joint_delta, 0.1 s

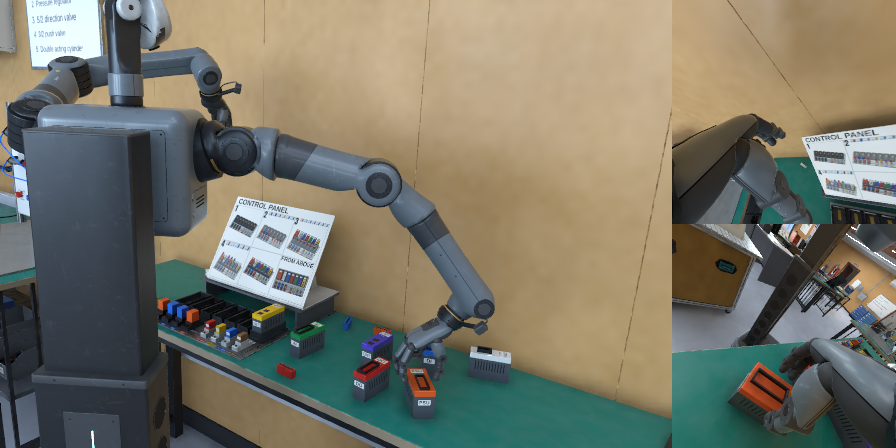R joints -3 86 -87 48 -4 76 -4, 89 -635 82, -1 1 -100, -10 99 2, 58, tips 17 9 124, 27 84 125, 6 83 125, -13 40 67. L joints 107 40 -75 76 -102 81 -120, 605 -52 551, 0 0 -100, -100 0 0, 96, tips 17 13 122, 29 -106 123, 6 -107 125, -18 -107 121. Torso joints 814. Base. Camera -993 -453 694, 97 2 -24, 4 -100 4

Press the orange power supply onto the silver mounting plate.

R504472496466499504501491t500503500i500495500m500495500r500500500 L500501500501500500500500 B500500500
